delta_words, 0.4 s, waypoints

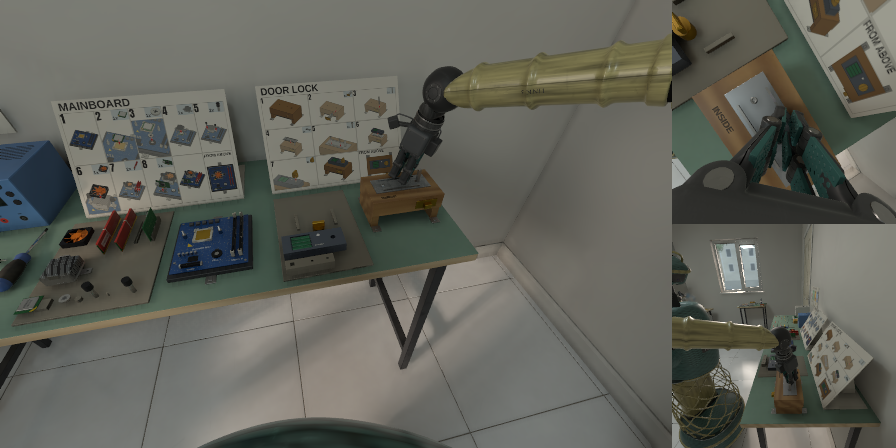R 171 433 666, -22 96 15, 58 1 81, 8. Camera 1343, 0 68 74, 100 0 0

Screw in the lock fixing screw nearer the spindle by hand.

R right 9 away 5 tipnear 1 cw 44 tipright 1 close 8
